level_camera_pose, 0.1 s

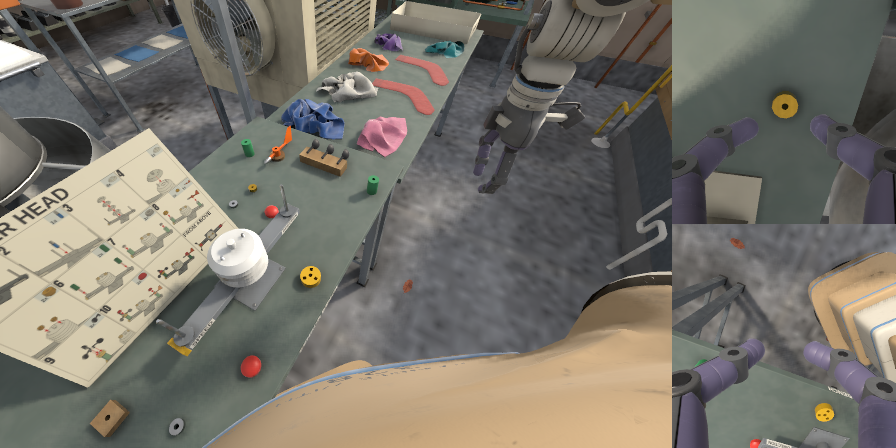R 268 350 362, 0 100 -1, -12 -1 -99, 28, tips 0 -23 146, 0 22 146. L -695 540 63, 0 100 0, -95 0 31, 38, tips 0 28 146, 0 -27 147. Base. Camera 601, 0 81 59, 100 0 0
R567587340500600499488499401028t500500500i500500500 L326635266500600500405500531038t500500500i500500500 B500500500

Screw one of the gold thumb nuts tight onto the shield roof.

R567587340500600499488499401029t500500499 L326640266500600500405500531038t500501500
